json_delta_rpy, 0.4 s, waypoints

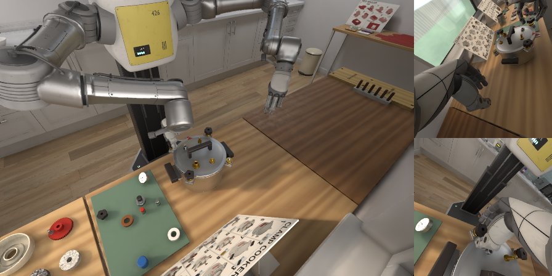R 472 -128 158, 1 1 -100, -97 23 0, 41, tips 14 22 134, 25 79 135, 7 79 136, -11 43 71. L 603 271 231, 0 0 -100, -57 82 0, 32, tips 15 -27 135, 26 -74 136, 7 -75 136, -11 -43 71. Base. Camera 956 -342 703, -55 44 -71, 61 79 2

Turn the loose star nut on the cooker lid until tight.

{"right": {"position": {"x": -0.2, "y": 0.8, "z": 1.2}, "rotation": {"roll": -0.7, "pitch": 0.2, "yaw": 52.1}, "grip": 0.27, "thumb": {"thumb_x": 1.0, "thumb_y": 6.0, "thumb_z": 0.0}, "index": {"index_x": 0.0, "index_y": -8.2, "index_z": 0.0}, "middle": {"middle_x": 0.0, "middle_y": -6.0, "middle_z": 0.0}, "ring": {"ring_x": 0.0, "ring_y": 0.0, "ring_z": 0.1}}, "left": {"position": {"x": -0.3, "y": 0.2, "z": 0.8}, "rotation": {"roll": 0.0, "pitch": -0.1, "yaw": 0.0}, "grip": 0.30, "thumb": {"thumb_x": -0.1, "thumb_y": -0.1, "thumb_z": 0.0}, "middle": {"middle_x": 0.0, "middle_y": 0.1, "middle_z": 0.0}, "ring": {"ring_x": 0.0, "ring_y": 0.0, "ring_z": 0.1}}, "base": {"forward": -0.1, "left": -0.1, "turn_left": 0.0}}
